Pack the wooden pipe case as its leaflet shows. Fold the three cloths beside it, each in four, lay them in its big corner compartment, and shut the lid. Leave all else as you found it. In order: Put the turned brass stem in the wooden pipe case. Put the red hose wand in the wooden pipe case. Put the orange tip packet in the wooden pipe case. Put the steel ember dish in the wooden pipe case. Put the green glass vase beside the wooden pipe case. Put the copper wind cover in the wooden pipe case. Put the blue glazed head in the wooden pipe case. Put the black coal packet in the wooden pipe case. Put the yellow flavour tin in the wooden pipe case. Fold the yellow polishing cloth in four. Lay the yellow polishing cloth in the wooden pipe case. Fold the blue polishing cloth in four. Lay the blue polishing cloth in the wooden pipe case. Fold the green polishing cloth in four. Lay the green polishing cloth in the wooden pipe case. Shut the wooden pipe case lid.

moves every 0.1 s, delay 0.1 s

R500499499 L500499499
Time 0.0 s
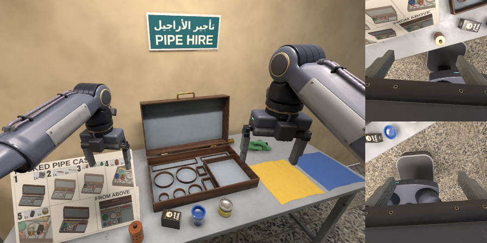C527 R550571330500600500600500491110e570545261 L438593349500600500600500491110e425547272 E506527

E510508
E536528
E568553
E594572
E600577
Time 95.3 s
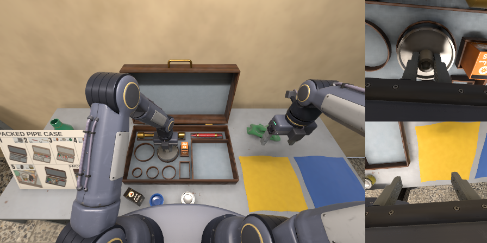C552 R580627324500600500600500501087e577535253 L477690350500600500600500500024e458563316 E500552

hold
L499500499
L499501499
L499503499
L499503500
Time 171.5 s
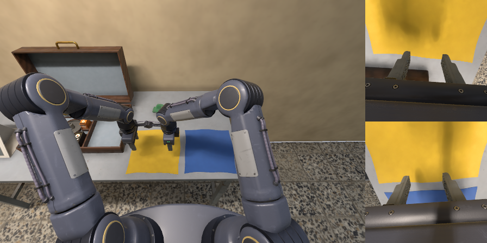C552 R481683353500600500499500600056e533573322 L437682353500600500501500400054e419561308 E500552

hold
hold
hold
R501504499500500500497 L501504499
R501509499 L501510499
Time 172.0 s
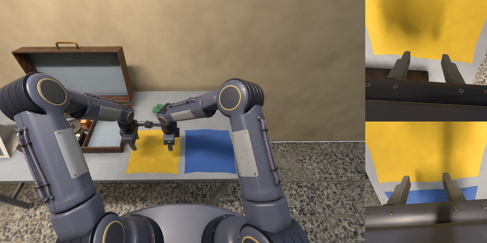C552 R482683353500600500499500600056e533573323 L437682353500600500501500400054e420562309 E500552

R501516500 L500517500501501500500
R500521500500500501497 L500520501501501500497
R501523500 L500522500
R501522499 L500521500
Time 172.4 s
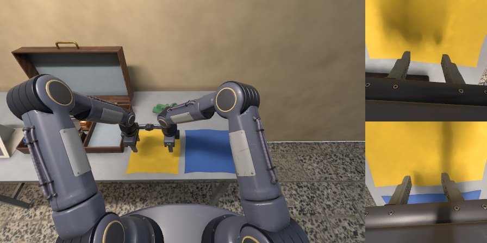C552 R482688354500600500499500600053e532577324 L437689353500600500500500400054e420565312 E500552

R501518500 L500518501
R500515499500501500500 L501515500
R501511500 L501511500
R501508499 L501508499
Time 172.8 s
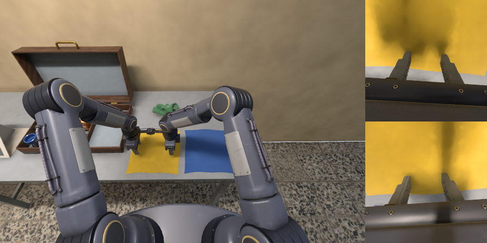C552 R482697354500600500500500600053e530583326 L437698354500600500500500400051e421572317 E500552

hold
hold
R500499499 L500499500
hold
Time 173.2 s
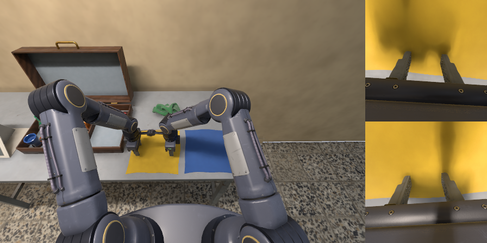C552 R482699354500600500500500600053e529584326 L437699354500600500500500400051e421572317 E500552

hold
L501499499
R501500499
R501501499 L501501499
R501502499 L501502499
R501502499 L501502499
R501503500 L500502499
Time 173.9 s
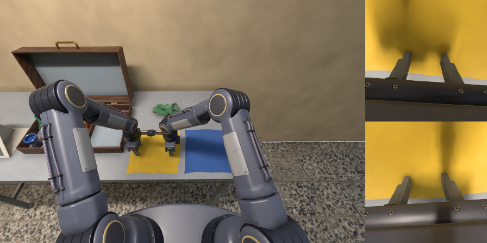C552 R482700354500600500500500600053e529584327 L437700354500600500500500400051e421573318 E500552

R501503500500500500497
hold
R501502499
R501502499500500500493 L501502499500501500492
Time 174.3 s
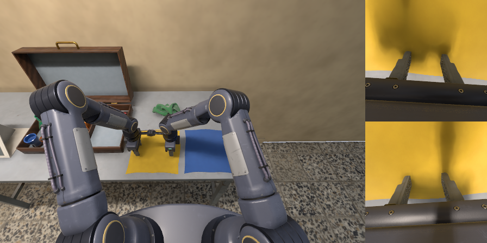C552 R482700354500600500500500600051e529584327 L437700354500600500500500400051e421573318 E500552

hold
hold
L500502499
hold
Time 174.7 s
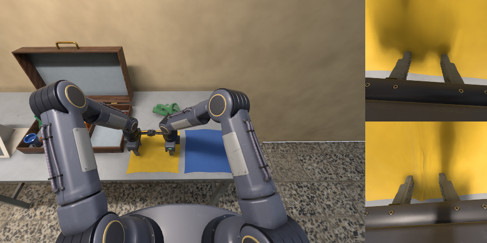C552 R482700354500600500500500600044e529584327 L437700354500600500499500400048e421573318 E500552

hold
R501502499500500500495 L500501499500500500495
hold
hold
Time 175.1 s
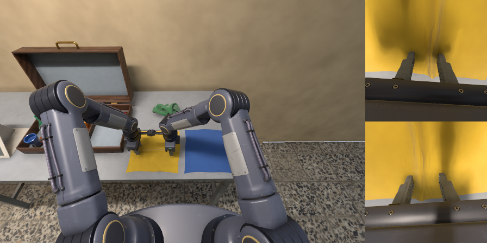C552 R482700354500600500500500600044e529584327 L437700354500600500499500400039e421573318 E500552

L500502498
R501501498500500500494 L500502498500500500495
R501502498
R501502499
